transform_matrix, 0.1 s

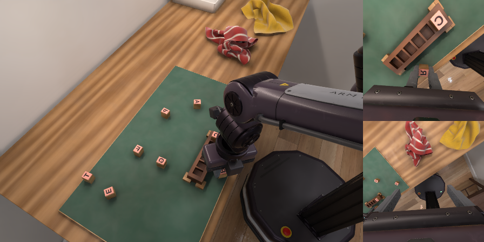R 438 71 341, 0 0 -100, 0 -100 0, 110. L 155 476 39, 0 0 -100, -31 -95 0, 21. Base. Camera 5 696 604, 49 -31 -82, -53 -85 0
right matrix: 1.000 0.000 -0.002 0.438 0.000 -1.000 -0.004 0.071 -0.002 0.004 -1.000 0.341; gripper: 0.110
left matrix: 0.950 -0.313 -0.001 0.155 -0.313 -0.950 -0.002 0.476 -0.001 0.002 -1.000 0.039; gripper: 0.021
base: 0.000 0.000 0.000

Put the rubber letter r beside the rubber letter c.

right matrix: 1.000 0.000 -0.002 0.438 0.000 -1.000 -0.004 0.070 -0.002 0.004 -1.000 0.342
left matrix: 0.962 -0.271 -0.002 0.156 -0.271 -0.962 -0.003 0.476 -0.001 0.004 -1.000 0.064; gripper: 0.012
